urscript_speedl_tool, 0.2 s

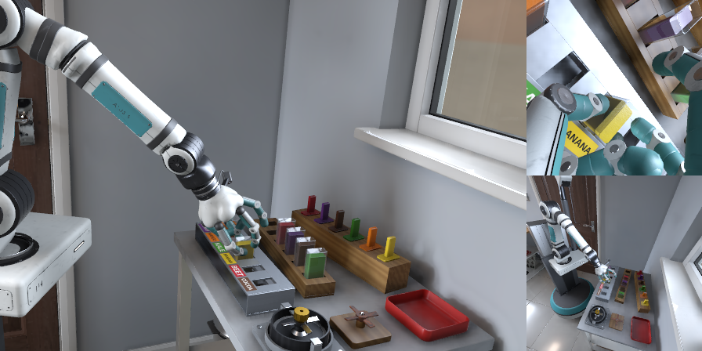R -6 474 1011, 53 82 19, 38 -4 -92, 32, tips 0 -22 146, 63 -21 147, 14 21 148, -14 20 147, 20 7 93. Base. Camera 559, 2 30 95, 100 -8 0

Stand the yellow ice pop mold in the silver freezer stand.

speedl(in_tool([0.000, 0.000, 0.000, 0.00, 0.00, 0.00]), a=5)
rq_move(193)
set_thumb([0.000, -0.014, 0.006])
set_index([0.000, 0.000, 0.000])
set_middle([0.011, 0.008, -0.001])
set_ring([-0.010, 0.007, -0.001])
set_little([0.000, 0.000, 0.000])
set_base([0.000, 0.000, 0.00])
